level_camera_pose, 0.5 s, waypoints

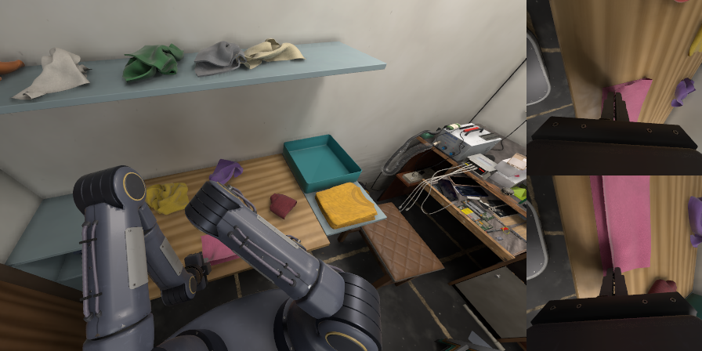R 18 768 328, -32 81 49, -23 -57 79, 2. L -223 769 259, 1 81 59, -23 -57 79, 2. Base. Camera 1573, 0 73 68, 100 0 0
R505692332468581549477443579002 L444692315501581559477443579002 B500500500

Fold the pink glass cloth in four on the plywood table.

R505692332468581549477443579000 L445693314501581559477443579000
